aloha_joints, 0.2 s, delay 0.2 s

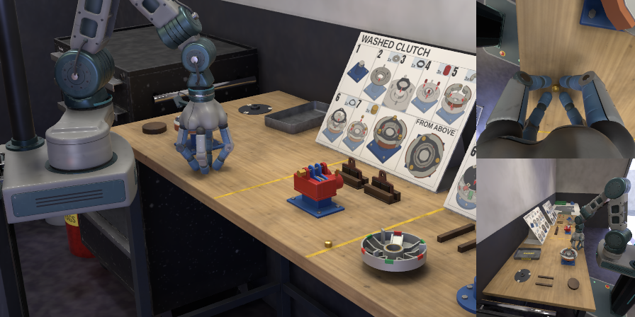R joints -77 101 11 135 0 34 -4, 347 48 18, 0 0 -100, 94 -35 0, 28, tips 0 -24 158, 23 0 157, 0 23 157, -23 0 157. Torso joints 586. Base. Camera 26 -1599 654, 22 91 -35, 97 -25 -5
[-1.336, 1.768, 0.193, 2.364, -0.002, 0.587, -0.074, 0.17, 0.000, -0.024, 0.158, 0.023, 0.000, 0.157, 0.000, 0.023, 0.157, -0.023, 0.000, 0.157, 0.586, 0.000, 0.000, 0.000]

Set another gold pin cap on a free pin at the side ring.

[-1.335, 1.766, 0.204, 2.363, -0.002, 0.578, -0.073, 0.11, 0.000, -0.019, 0.156, 0.017, 0.000, 0.156, 0.000, 0.017, 0.156, -0.017, 0.000, 0.156, 0.586, 0.000, 0.000, 0.000]
